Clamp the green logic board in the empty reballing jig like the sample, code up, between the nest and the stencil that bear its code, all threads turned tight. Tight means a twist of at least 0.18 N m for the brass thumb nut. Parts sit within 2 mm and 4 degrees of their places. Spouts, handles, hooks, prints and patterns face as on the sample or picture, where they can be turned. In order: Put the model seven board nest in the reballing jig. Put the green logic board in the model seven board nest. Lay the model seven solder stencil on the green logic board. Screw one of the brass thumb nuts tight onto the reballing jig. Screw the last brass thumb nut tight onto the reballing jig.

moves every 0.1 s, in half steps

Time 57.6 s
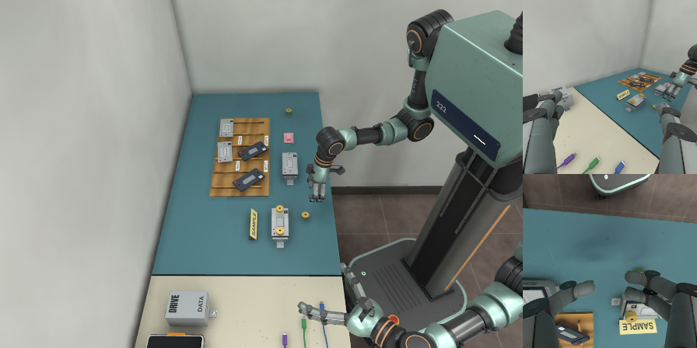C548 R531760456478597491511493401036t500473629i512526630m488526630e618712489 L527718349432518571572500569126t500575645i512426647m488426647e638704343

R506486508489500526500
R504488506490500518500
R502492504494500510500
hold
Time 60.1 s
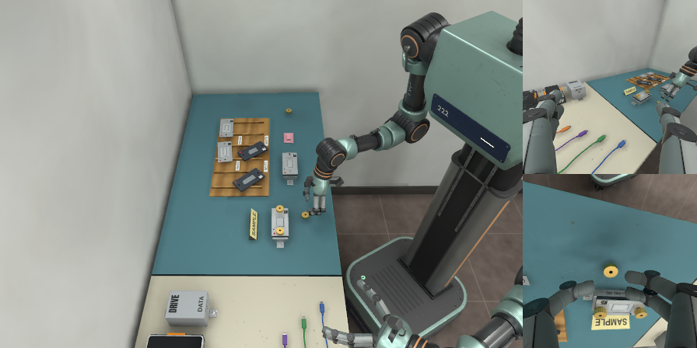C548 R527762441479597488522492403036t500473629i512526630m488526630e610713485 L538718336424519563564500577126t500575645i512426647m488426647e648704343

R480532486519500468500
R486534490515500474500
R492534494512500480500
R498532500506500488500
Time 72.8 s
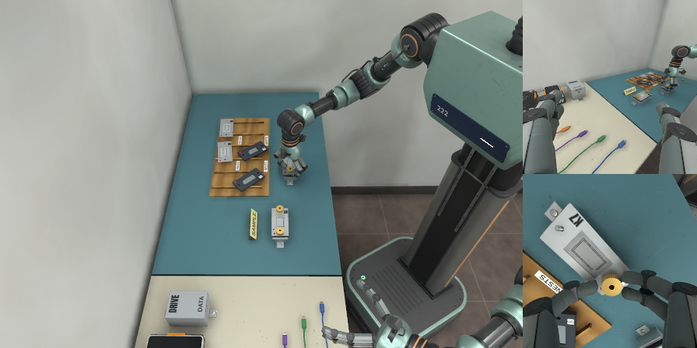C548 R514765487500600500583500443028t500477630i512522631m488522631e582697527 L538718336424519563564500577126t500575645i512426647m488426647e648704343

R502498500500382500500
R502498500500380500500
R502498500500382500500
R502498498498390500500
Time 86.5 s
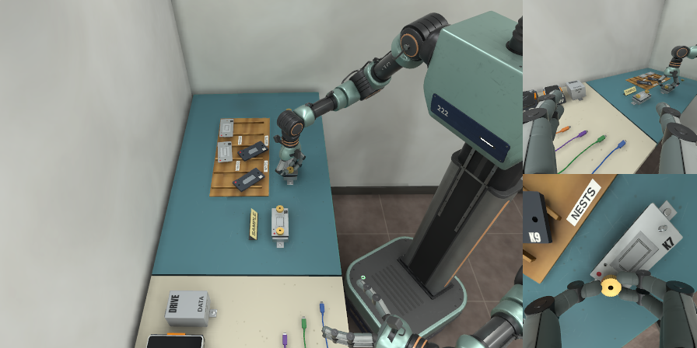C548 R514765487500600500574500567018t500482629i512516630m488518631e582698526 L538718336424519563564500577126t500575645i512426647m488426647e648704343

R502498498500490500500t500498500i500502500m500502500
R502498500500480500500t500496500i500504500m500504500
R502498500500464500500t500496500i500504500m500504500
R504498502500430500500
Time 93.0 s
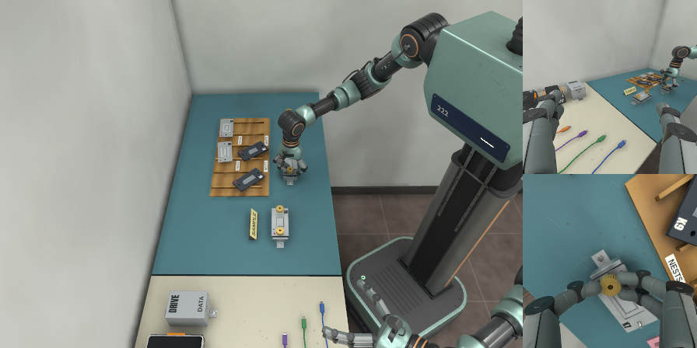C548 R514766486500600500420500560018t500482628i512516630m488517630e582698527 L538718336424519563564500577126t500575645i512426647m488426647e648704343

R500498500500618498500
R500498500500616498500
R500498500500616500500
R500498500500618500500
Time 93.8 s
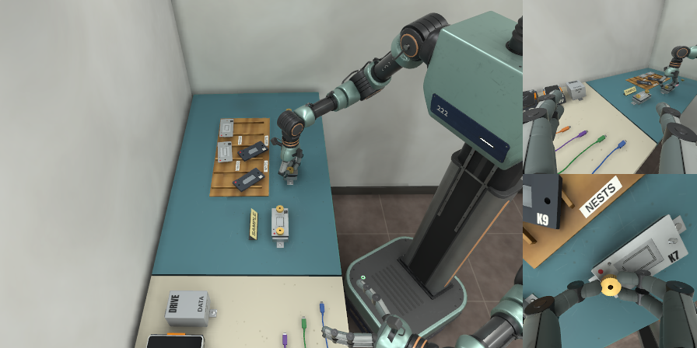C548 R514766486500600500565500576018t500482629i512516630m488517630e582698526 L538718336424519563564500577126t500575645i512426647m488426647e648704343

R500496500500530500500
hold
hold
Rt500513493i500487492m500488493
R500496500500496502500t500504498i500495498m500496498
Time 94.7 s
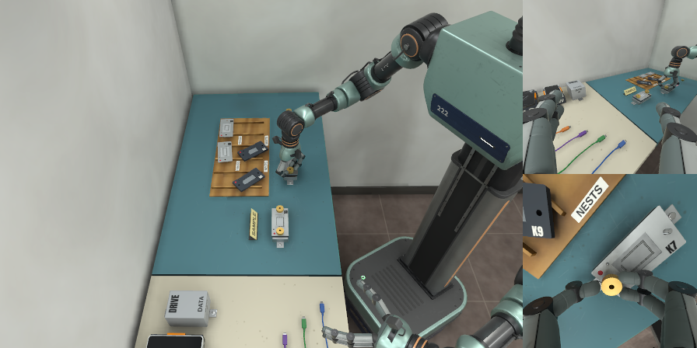C548 R514765486500600500567500574023t500479629i512519631m488520631e582698526 L538718336424519563564500577126t500575645i512426647m488426647e648704343

R504498502500430500500
R504498502498402500500i500502500
R504498500498386500500
R502498500500384500500
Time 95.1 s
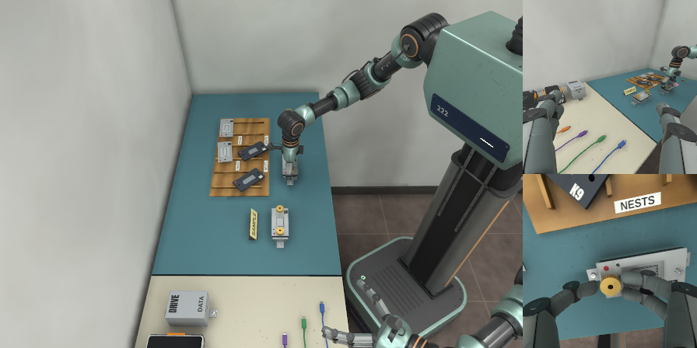C548 R514765486500600500505500600028t500477629i512522631m488522631e582698527 L538718336424519563564500577126t500575645i512426647m488426647e648704343

R502498500500382500500t500500501
R502498500500382500500
R504498502500382500500
R504498502498382500500
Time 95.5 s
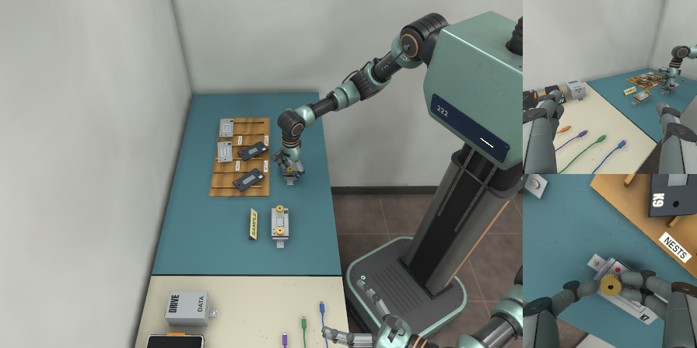C548 R514765486500600500430500571028t500477630i512522631m488522631e582698526 L538718336424519563564500577126t500575645i512426647m488426647e648704343

R502498502498382500500
R502498502500382502500
R502498500500382502500
R502498500500384500500
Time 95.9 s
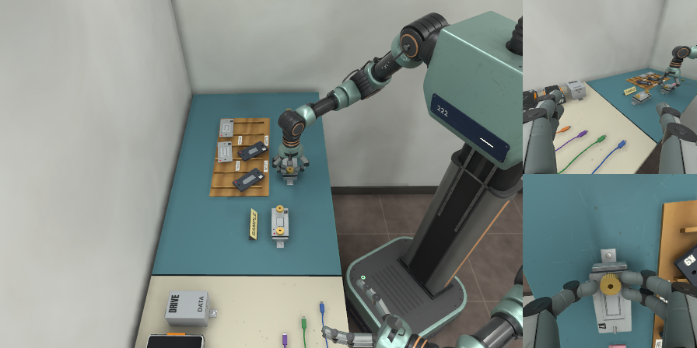C548 R514765487500600500400500496028t500477630i512522631m488522631e583698527 L538718336424519563564500577126t500575645i512426647m488426647e648704343

R502498500500384500500
R502498502500382500500
R500498502500380500500
R500498502500382500500
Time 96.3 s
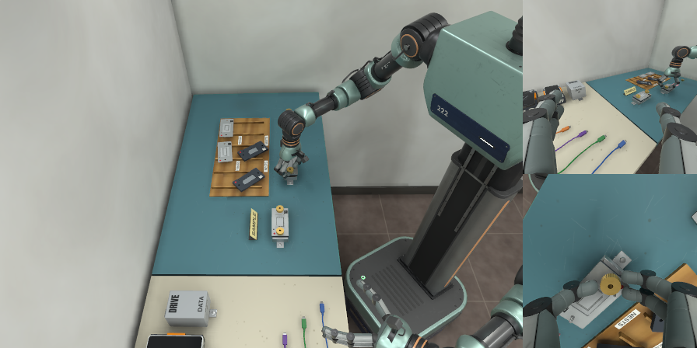C548 R514765487500600500435500424028t500477630i512522631m488522631e582698527 L538718336424519563564500577126t500575645i512426647m488426647e648704343

R500498500500382500500
R502498500500382500500
R502498500500382500500
R502498500500382500500
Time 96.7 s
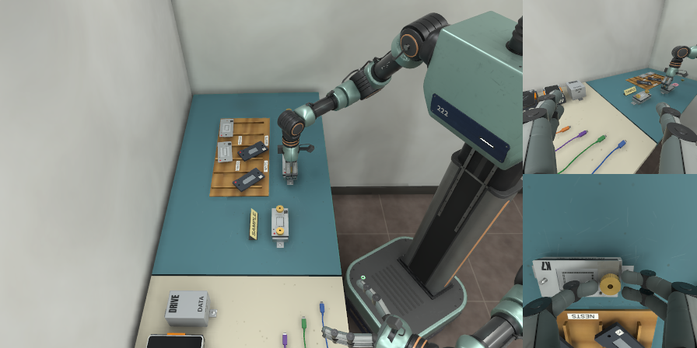C548 R514765487500600500514500401028t500477630i512522631m488522631e582698527 L538718336424519563564500577126t500575645i512426647m488426647e648704343

R500498500500384500500
R500498500500384500500
R500498500500382500500
R502498500500384500500
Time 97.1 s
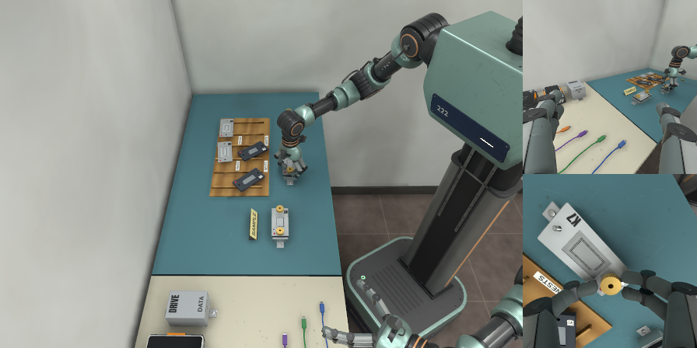C548 R514765487500600500582500442028t500477630i512522631m488522631e582698526 L538718336424519563564500577126t500575645i512426647m488426647e648704343

R502498500498384500500
R502498500498382500500
R502498500500380500500
R502498500500388502500
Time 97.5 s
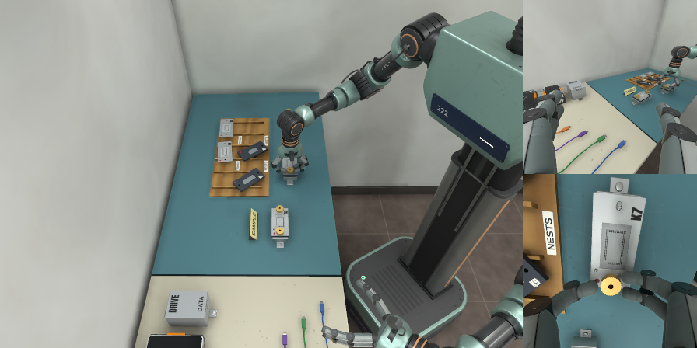C548 R514765486501600500598500521028t500477630i512522631m488522631e582698526 L538718336424519563564500577126t500575645i512426647m488426647e648704343

R502498500500430502500
R502498500500470500500
R502498500
hold
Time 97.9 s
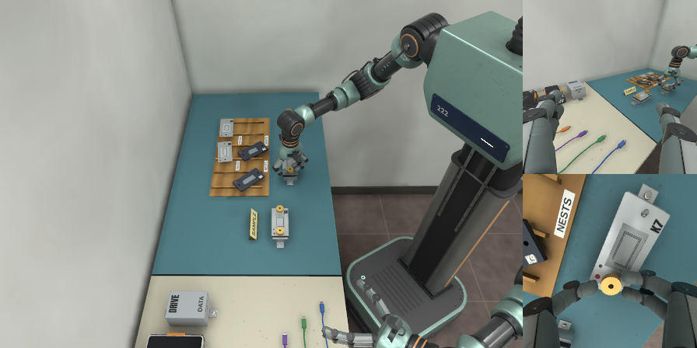C548 R514765486500600500591500542028t500477630i512522631m488522631e582698526 L538718336424519563564500577126t500575645i512426647m488426647e648704343

Rt500505500i500495500m500495500
R502498500500502500500
Rt500505500i500495500m500495500
R502498500500504500500t500503500i500495500m500494500
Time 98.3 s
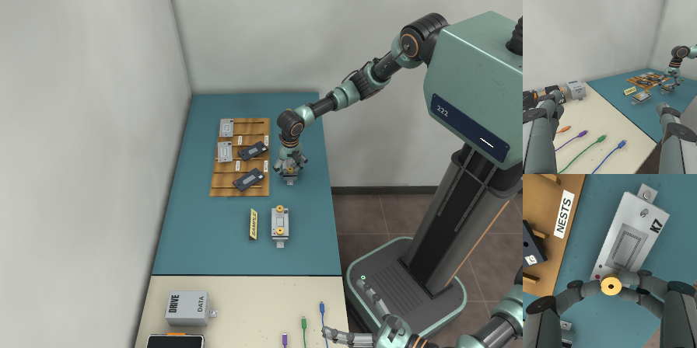C548 R514765486500600500591500542020t500481630i512518631m488518631e582698526 L538718336424519563564500577126t500575645i512426647m488426647e648704343

Rt500498500i500499500m500494500
R502500500500504500500t500502498i500497498m500497498
R500500500500506502500t500510493i500491494m500491494
R500498500500518502500t500518488i500485491m500486491
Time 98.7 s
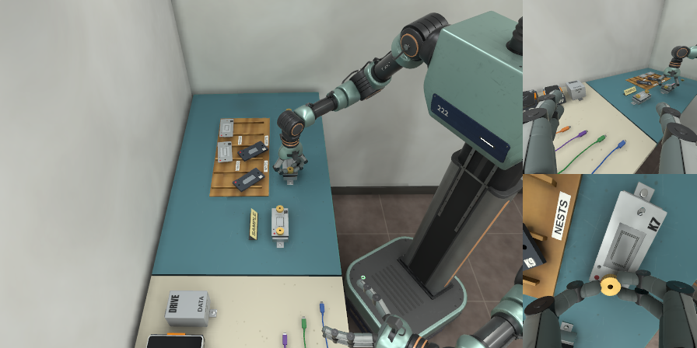C548 R514766487500600500593500538018t500481629i512516630m488516631e582698526 L538718336424519563564500577126t500575645i512426647m488426647e648704343

R500498500500534500500t500517490
R500496500500562500500t500517489i500485492m500485491
R500496502500584500500t500517489m500484491
R500498502500594502500i500484491
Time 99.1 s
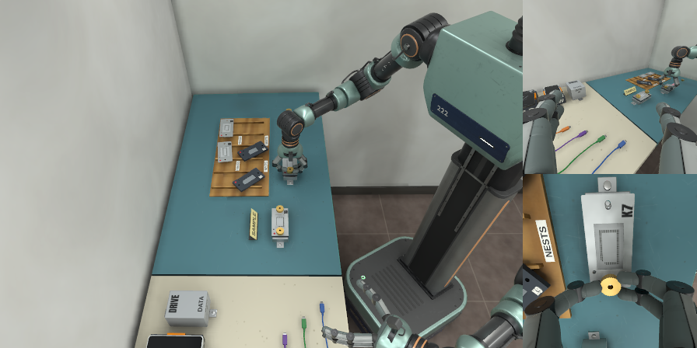C548 R514766487501600500600499491017t500482629i512517630m488516631e582698526 L538718336424519563564500577126t500575645i512426647m488426647e648704343

R500496502500596502500
R500496502500596500500
R500498502500598500500
R502496502500598500500
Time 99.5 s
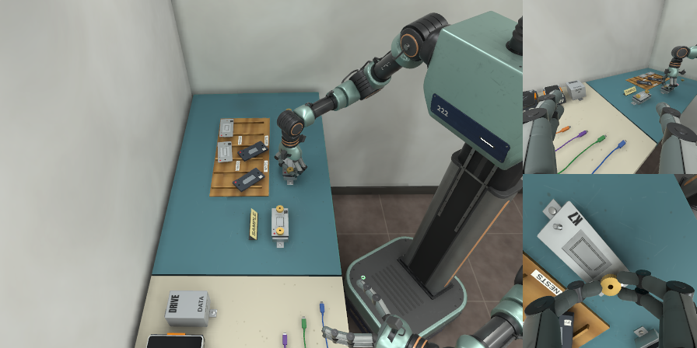C548 R514766487500600499572499431017t500482629i512517630m488516631e582698527 L538718336424519563564500577126t500575645i512426647m488426647e648704343

R502496502502592502500
R502496500502560500500
hold
hold
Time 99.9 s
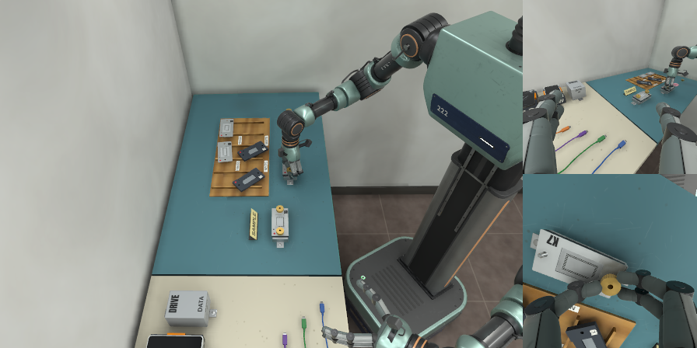C548 R514766487501600500543500410017t500482629i512516630m488516631e582698527 L538718336424519563564500577126t500575645i512426647m488426647e648704343

hold
hold
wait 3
R500494502500520502500
R502494502500542502500
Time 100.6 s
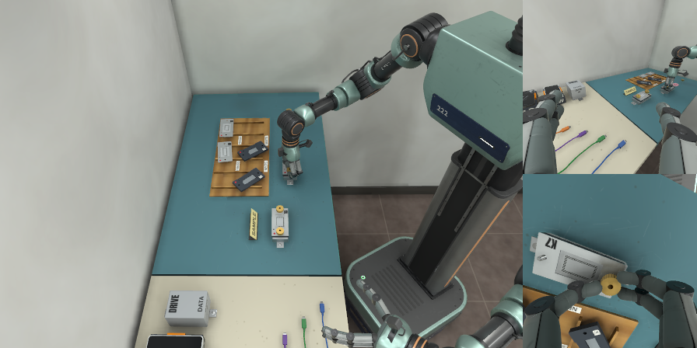C548 R514766487500600499536499407017t500482629i512517631m488516631e582698527 L538718336424519563564500577126t500575645i512426647m488426647e648704343

R502496502502564500500
R502496502502582500500t500517489m500483489
R502494500500592500500
R502494500500594500500
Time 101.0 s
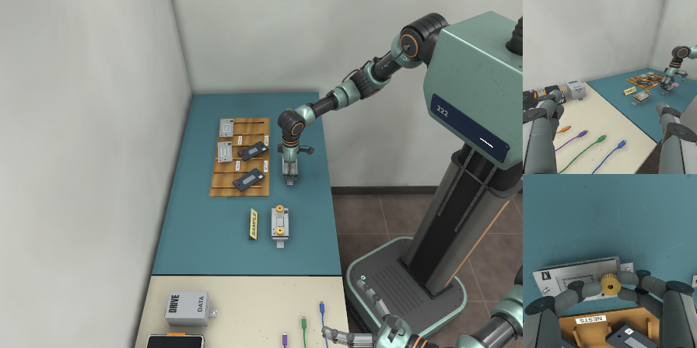C548 R514766487500600499479499402017t500482629i512516631m488516631e582698527 L538718336424519563564500577126t500575645i512426647m488426647e649704343

R502496500500592500500
R502494500502592500500
R502494500502590500500
R502494500500586500500
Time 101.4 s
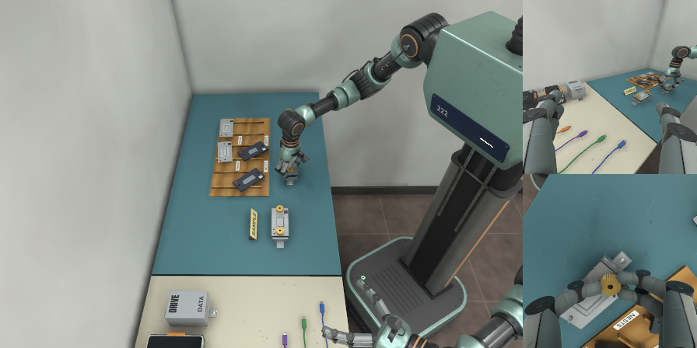C548 R514766487500600500424500435017t500482629i512516630m488516631e582698527 L538718336424519563564500577126t500575645i512426647m488426647e649704343

R502494500500556500500
hold
hold
hold
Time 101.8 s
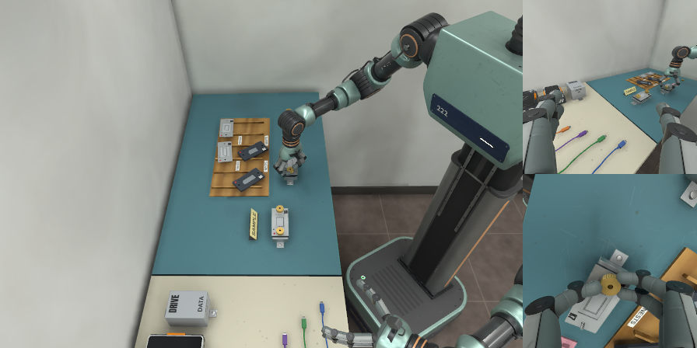C548 R514766487500600500414500449017t500482629i512516631m488516631e582698527 L538718336424519563564500577126t500575645i512426647m488426647e649704343

R502494500500520500500
R502494500500542500500
R502494500500566500500
R502494500502580500500
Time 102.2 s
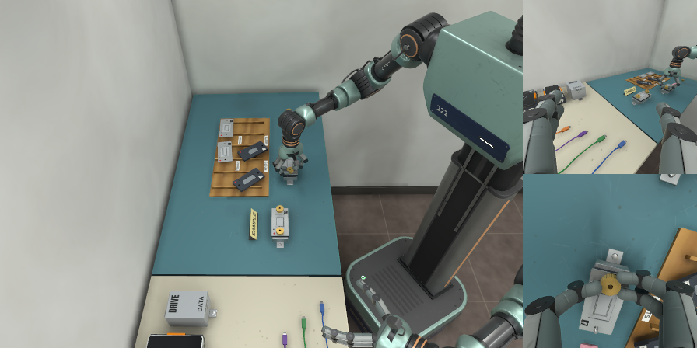C548 R514766487500600500402500480017t500482629i512516631m488516631e583698527 L538718336424519563564500577126t500575645i512426647m488426647e649704343

R502494500500590498500
R502494500500592498500
R502494500500592500500
R502494500502592500500
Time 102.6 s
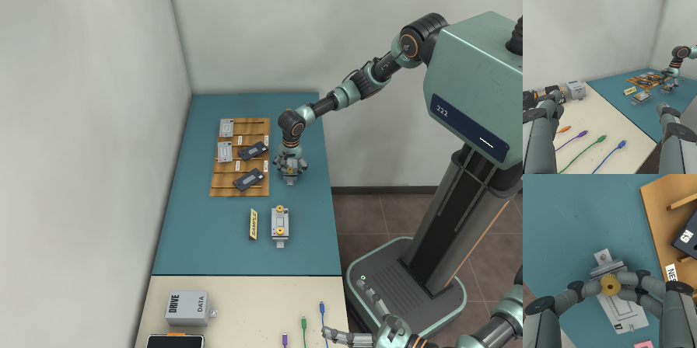C548 R514766487500600500410500543017t500482629i512516631m488516631e583698527 L538718336424519563564500577126t500575645i512426647m488426647e649704343

R502494500500592500500
R502494500500586500500
R502494500500556500500
hold
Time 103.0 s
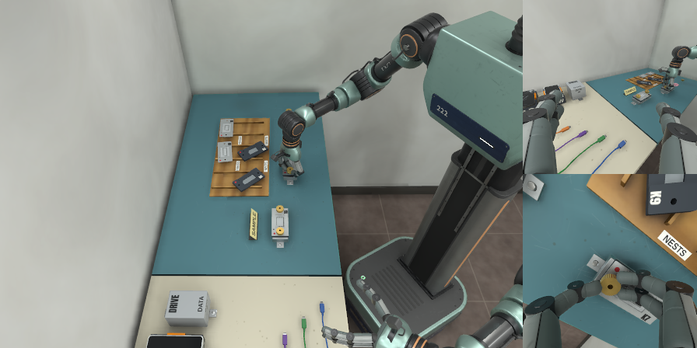C548 R514766486500600500441500581017t500482629i512516631m488516631e583698527 L538718336424519563564500577126t500575645i512426647m488426647e649704343

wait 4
R502492500
hold
hold
R502492500500520500500
R502492500500542500500
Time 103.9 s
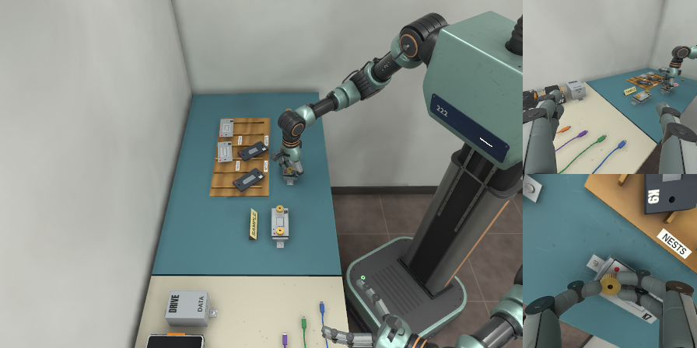C548 R514766486500600500445500583017t500482629i512516631m488516631e583698526 L538718336424519563564500577126t500575645i512426647m488426647e649704343

R502492500498566500500
R502492500498582500500
R502492500500588500500
R502492500500592500500
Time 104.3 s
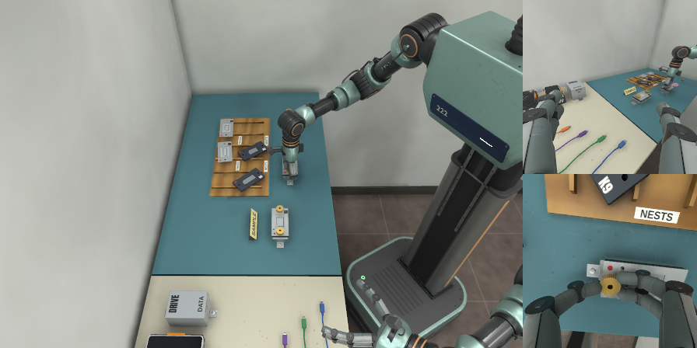C548 R514766486500600500494500600017t500482629i512516631m488516631e582698527 L538718336424519563564500577126t500575645i512426647m488426647e649704343

R502492500500592500500
R502492500500592500500t500517490m500483488
R502492500500592500500
R502492500498586500500
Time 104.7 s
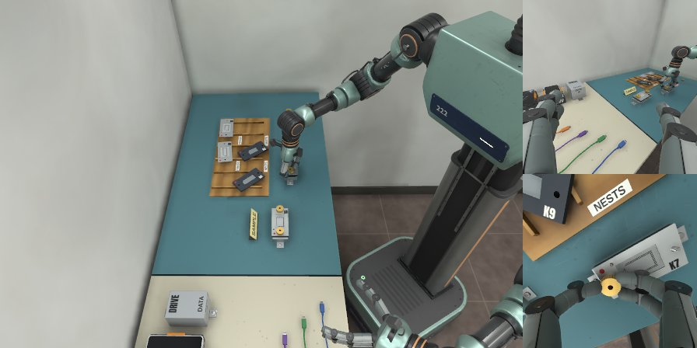C548 R514766487500600500555500584017t500482629i512515631m488517631e582698526 L538718336424519563564500577126t500575645i512426647m488426647e649704343

R502494500498556500500
R504494498500526500500
R506494496500506500500
hold
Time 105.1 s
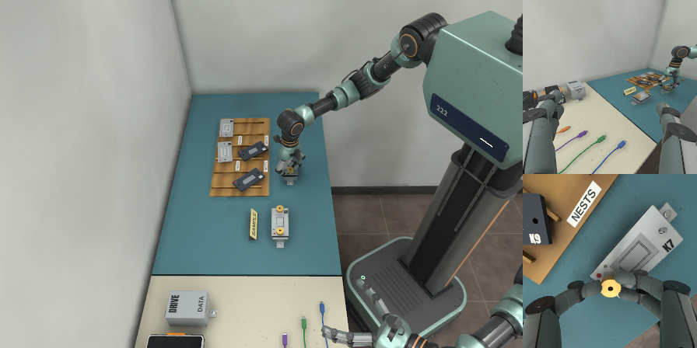C548 R513766487500600500574500567017t500482629i512514631m488518631e582698527 L538718336424519563564500577126t500575645i512426647m488426647e649704343

Rt500513493i500490494m500485491
Rt500505498i500497498m500494497
R506494496500498500500t500499500i500501500m500501500
R506494496500496500500t500498500i500503500m500502500
R506494496500492500500t500496500i500504500m500504500
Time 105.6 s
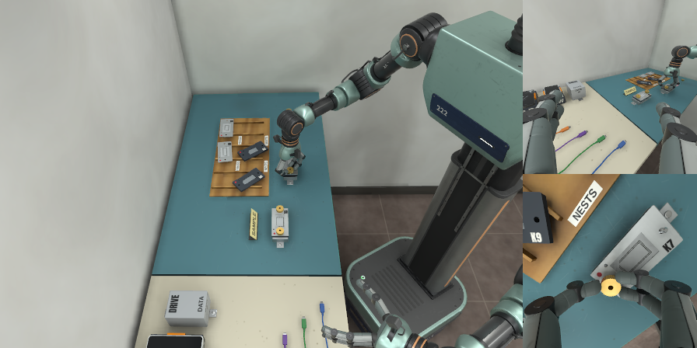C548 R513765487500600500573500568020t500480630i512515631m488519631e582698527 L538718336424519563564500577126t500575645i512426647m488426647e649704343

R504496498500480500500t500496500i500504500m500504500
R504498500500464500500t500496500i500507499
R502500500500436500500t500498500m500501499
R502500500500412500500i500504499
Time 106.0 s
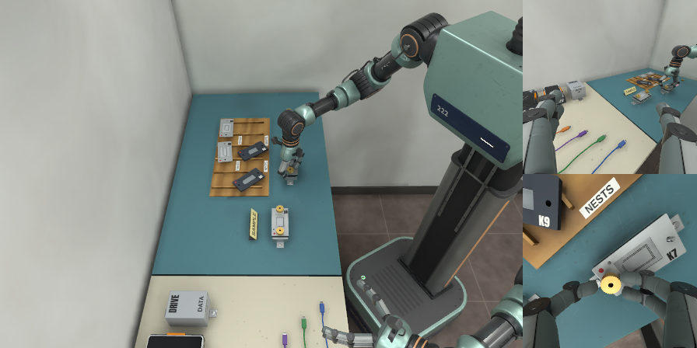C548 R514765486500600500553500585028t500476629i512522631m488523631e582698527 L538718336424519563564500577126t500575645i512426647m488426647e648704343

R502498500500398500500i500501500
R504498502500396500500
R504498502500396500500
R504498502500394500500
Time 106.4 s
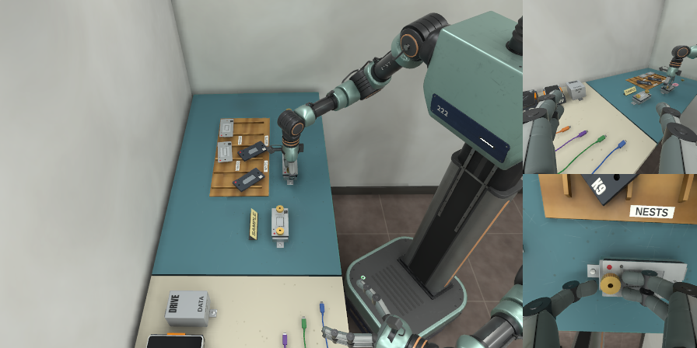C548 R514765486500600500484500599029t500476629i512523630m488522630e582698527 L538718336424519563564500577126t500575645i512426647m488426647e648704343

R502498500500392500500
R502498500500394500500
R502498500498394500500
R502498502498394500500
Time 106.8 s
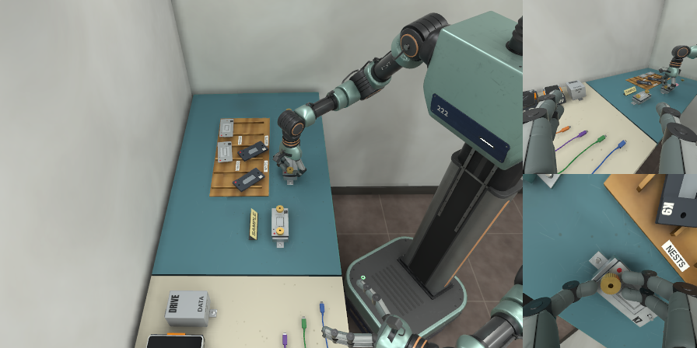C548 R514765486500600500421500561029t500476629i512523630m488522630e582698527 L538718336424519563564500577126t500575645i512426647m488426647e648704343

R502498502500396500500
R502498502500394500500
R502498500500396500500
R502498502500396502500
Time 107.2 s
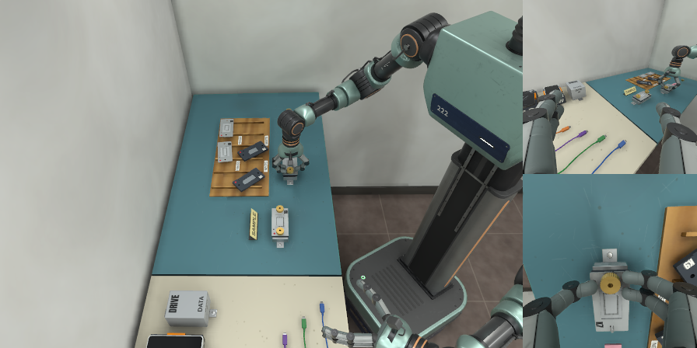C548 R514765487500600500400500492029t500476629i512523630m488522630e582698527 L538718336424519563564500577126t500575645i512426647m488426647e648704343

R502498502498396500500
R502498502500402500500
R502498500500438500500
R502498500500472500500
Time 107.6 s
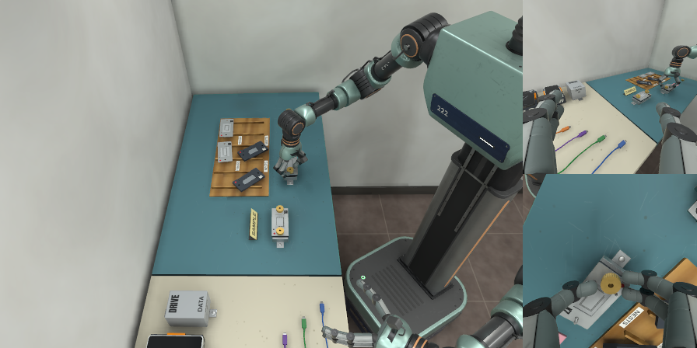C548 R514765487500600500424500434029t500476629i512523630m488522630e582697527 L538718336424519563564500577126t500575645i512426647m488426647e648704343

hold
hold
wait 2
R500500500
hold
